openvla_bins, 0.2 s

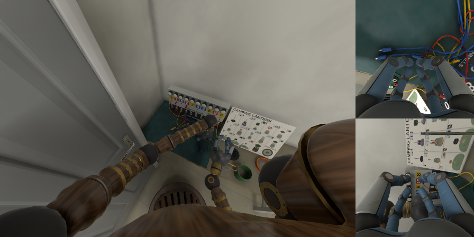R 312 142 796, 44 -73 52, -64 16 75, 36, tips 0 -27 179, 27 0 179, 0 28 179, -28 0 179. L 202 150 986, 0 48 88, -72 -61 33, 19, tips 0 19 179, 19 0 178, 0 -19 179, -20 0 179. Base. Head -10 54. Camera 945, 0 -58 -81

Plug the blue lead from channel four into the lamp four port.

128 128 128 128 128 128 47 128 128 128 128 128 128 128 128 128 128 128 128 121 140 137 127 130 131 25 128 128 128 128 128 128 128 128 128 128 128 128 128 128 128 128 128
